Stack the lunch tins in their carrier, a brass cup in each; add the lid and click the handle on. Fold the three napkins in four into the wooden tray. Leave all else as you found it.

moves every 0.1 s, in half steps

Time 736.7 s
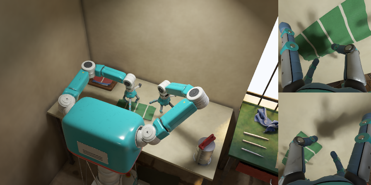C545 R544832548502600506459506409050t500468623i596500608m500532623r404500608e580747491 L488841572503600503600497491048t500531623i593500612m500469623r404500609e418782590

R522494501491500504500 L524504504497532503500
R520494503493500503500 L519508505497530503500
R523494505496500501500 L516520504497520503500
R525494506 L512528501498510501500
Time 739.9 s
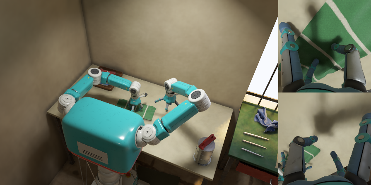C545 R552831550500600501460501409050t500468623i596500608m500532623r404500608e582749489 L495861573500600500596500470048t500530623i593500612m500469623r404500609e425795587

Lt500496500m500504500
hold
Lt500496500
Lt500496500m500504500
L499504498t500496500
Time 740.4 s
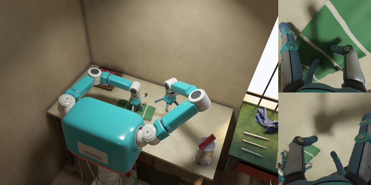C545 R552831550500600501460501409050t500468623i596500608m500532623r404500608e582749489 L495861573500600500595500470040t500526623i593500612m500472623r404500609e425795587

Lt500496500m500504500
L498504500t500496501
Lt500496501m500503501
Lt500496500m500503501
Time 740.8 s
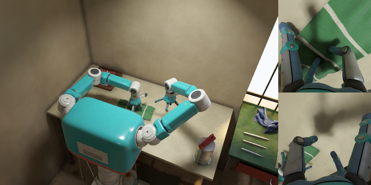C545 R552830550500600501460501409050t500468623i596500608m500532623r404500608e582749489 L495861573500600500595500470033t500521623i593500612m500475623r404500609e425795587

Lt500495500m500504501
Lt500495500m500505500
Lt500495500m500505500
Lt500495500m500505500
